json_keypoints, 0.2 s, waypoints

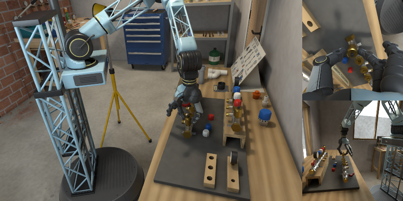R 546 -323 138, 0 0 -100, -62 79 0, 31, tips 0 -29 176, 30 95 176, 0 25 178, -30 108 170. Base. Camera 303 -1137 733, 8 86 -51, 99 -13 -7
{"arm": {"points": [545.9, -323.7, 258.4, 561.4, -343.6, 138.3, 530.0, -303.4, 138.5], "thumb": [0.0, -29.1, 176.1], "index": [30.3, 94.6, 175.6], "middle": [0.0, 25.2, 178.1], "ring": [-30.3, 108.3, 170.1]}, "base": [0.0, 0.0, 0.000]}

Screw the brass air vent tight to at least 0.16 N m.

{"arm": {"points": [545.2, -324.2, 258.3, 569.7, -343.3, 138.2, 520.1, -304.6, 138.4], "thumb": [0.0, -36.2, 176.1], "index": [30.3, 113.6, 165.6], "middle": [0.0, 30.5, 178.2], "ring": [-30.3, 115.3, 165.1]}}
